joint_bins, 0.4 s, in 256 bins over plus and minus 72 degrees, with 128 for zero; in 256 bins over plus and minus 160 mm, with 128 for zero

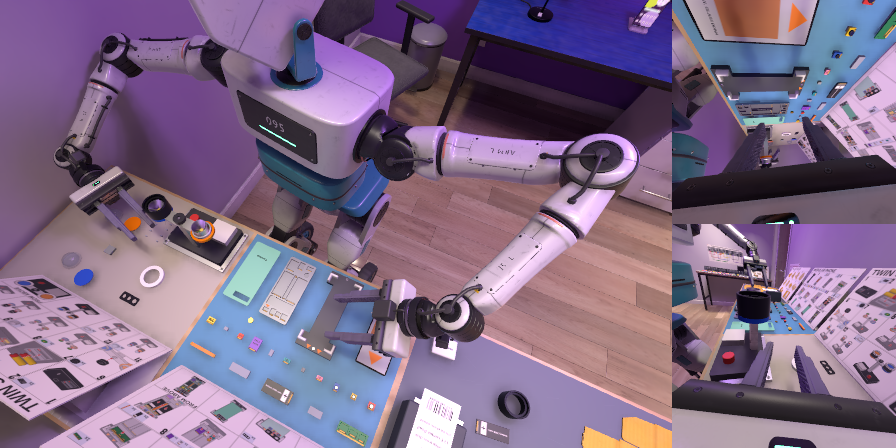R joints 64 73 -88 87 -13 64 -108, 447 -230 93, 11 96 -26, 99 -11 -1, 40. L joints 24 116 -46 123 -20 45 -91, 347 298 133, 28 -70 -66, 93 38 0, 68. Torso joints 302. Base. Camera 495 387 826, -41 -27 -87, -58 81 2

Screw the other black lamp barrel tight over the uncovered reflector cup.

118 117 129 130 132 141 117 80 128 144 126 114 123 144 130 135 128 128 128 128
